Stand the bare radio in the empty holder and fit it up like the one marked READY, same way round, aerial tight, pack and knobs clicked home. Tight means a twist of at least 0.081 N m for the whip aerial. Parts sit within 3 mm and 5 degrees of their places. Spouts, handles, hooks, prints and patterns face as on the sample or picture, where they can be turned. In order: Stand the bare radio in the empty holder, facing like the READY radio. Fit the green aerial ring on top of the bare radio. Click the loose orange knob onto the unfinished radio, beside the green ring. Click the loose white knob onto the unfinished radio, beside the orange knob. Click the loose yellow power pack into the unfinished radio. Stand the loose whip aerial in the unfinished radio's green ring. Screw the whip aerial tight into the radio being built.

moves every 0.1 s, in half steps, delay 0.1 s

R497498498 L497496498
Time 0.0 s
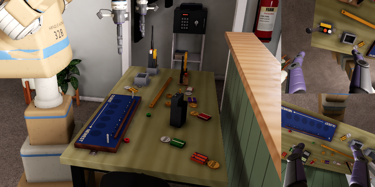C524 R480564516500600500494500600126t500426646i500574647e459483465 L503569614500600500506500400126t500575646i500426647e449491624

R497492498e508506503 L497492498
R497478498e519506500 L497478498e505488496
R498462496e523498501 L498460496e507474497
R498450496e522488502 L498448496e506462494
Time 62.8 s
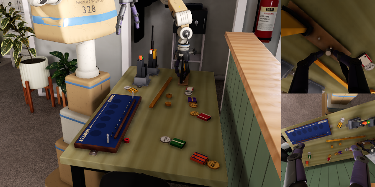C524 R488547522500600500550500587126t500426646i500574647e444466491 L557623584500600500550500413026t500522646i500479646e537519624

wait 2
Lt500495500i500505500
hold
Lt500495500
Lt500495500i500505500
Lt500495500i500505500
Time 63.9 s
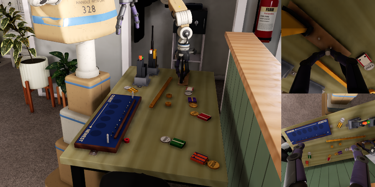C524 R488547522500600500550500587126t500426646i500574647e444466491 L557622584500600500550500414012t500514646i500486647e537519624

hold
L497488501t500487495i500518492
L496470500500498500500
L493444500500494500500t500488495
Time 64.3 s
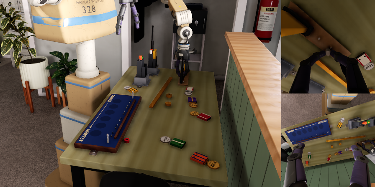C524 R488547522500600500550500587126t500426646i500574647e444466491 L557621584500600500550500414010t500513646i500487646e537519624

L490422501500490500500
L481406497500486500500
L466400494500480500500
L449406491502476501500
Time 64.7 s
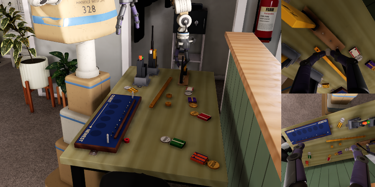C524 R488547522500600500550500587126t500426646i500574647e444466491 L555605584501600500557499418010t500513646i500487646e539509628

L432416487502472501500
L415432483502468501500e493462496
L405450481501464503500e488458482
L396462480501462503500e485466471
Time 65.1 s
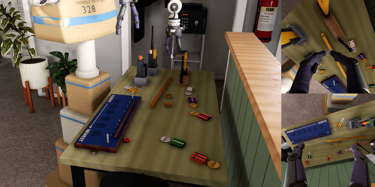C524 R488547522500600500550500587126t500426646i500574647e444466491 L541590581501600500573499432010t500513646i500487646e538499631

L393470478501460503500e482470462
L393476478501460503500e479474455
L390478479502460501500e475480446
L392484480502460501500e477492444
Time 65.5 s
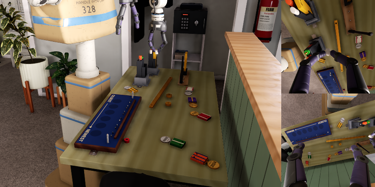C524 R488547522500600500550500587126t500426646i500574647e444466491 L519584577500600500589499455010t500513646i500487646e535492624

L397494479499462502500
L420508484499470502500
L451524492499480502500
L479524499501490503500
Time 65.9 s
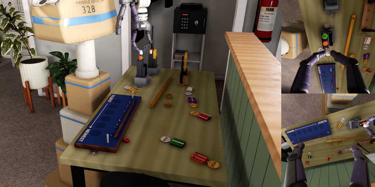C524 R488547522500600500550500587126t500426646i500574647e444466491 L501584573501600500597499477010t500513646i500487646e529492613

L493514500
hold
hold
hold
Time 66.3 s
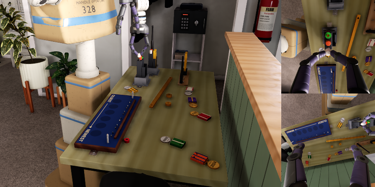C524 R488547522500600500550500587126t500426646i500574647e444466491 L500587572500600500598500480010t500513646i500487646e529495610

hold
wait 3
L498498503
L500498504
hold
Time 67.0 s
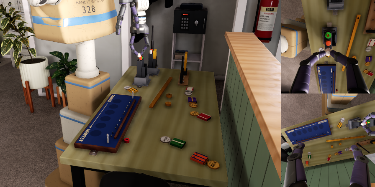C524 R488547522500600500550500587126t500426646i500574647e444466491 L500587572500600500598500480010t500513646i500487646e529495610

L499498502
hold
hold
L499506502
L502514501
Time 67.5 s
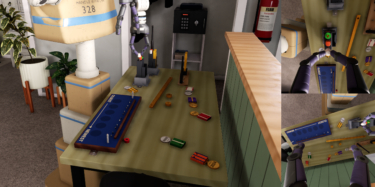C524 R488547522500600500550500587126t500426646i500574647e444466491 L500587573500600500598500480010t500513646i500487646e529495611

L500516500
L499514502
hold
hold
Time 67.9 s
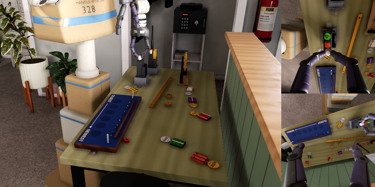C524 R488547522500600500550500587126t500426646i500574647e444466491 L500591573499600500598501479010t500513646i500487646e530497610

hold
L497504501t500479489i500529484
L497512501t500470481i500542471
L499514502t500469480i500544469
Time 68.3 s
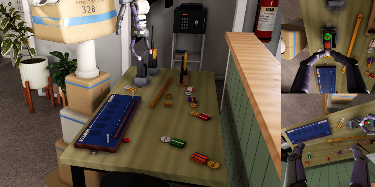C524 R488547522500600500550500587126t500426646i500574647e444466491 L500592573500600500598500479009t500512645i500487646e530498610

L499514502
L498520503i500544469
L498522503t500471482
L498522503
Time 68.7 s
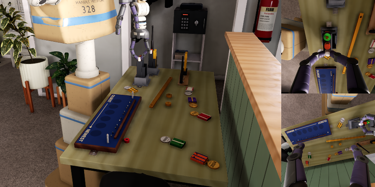C524 R488547522500600500550500587126t500426646i500574647e444466491 L500593572500600500598500479008t500511644i500487645e530499609

hold
hold
hold
L498508503
L498500503
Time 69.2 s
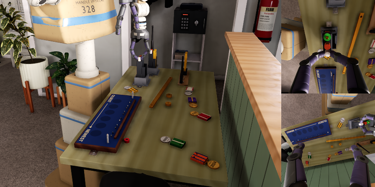C524 R488547522500600500550500587126t500426646i500574647e444467491 L500594572499600500598500479008t500511644i500487645e530500609

L498492503
L498486503
L498486503
hold
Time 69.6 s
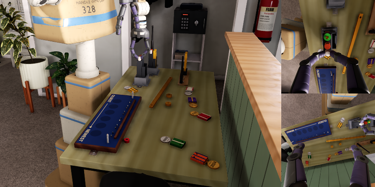C524 R488547522500600500550500587126t500426646i500574647e444467491 L500592573499600500598501479008t500512644i500487645e530499610

hold
hold
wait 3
L497502501t500484492i500525488
L497506501t500499500i500501500
